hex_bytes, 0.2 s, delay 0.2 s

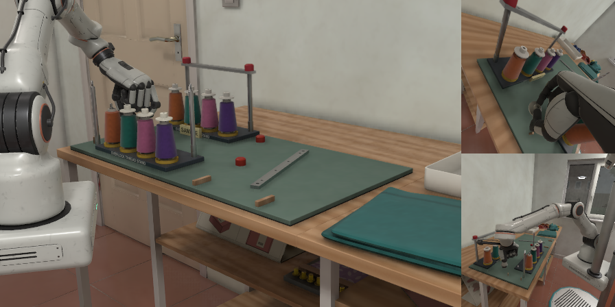R -288 407 1780, 0 100 1, 95 0 -30, 2, tips 25 50 154, 26 82 156, 9 64 90, -15 61 80, -31 59 73. Base. Camera 466, -1 28 96, 100 3 0

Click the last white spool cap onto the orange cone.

7177E96047FD7E4620FFA800800800800800800800800800800800800800800800800800800
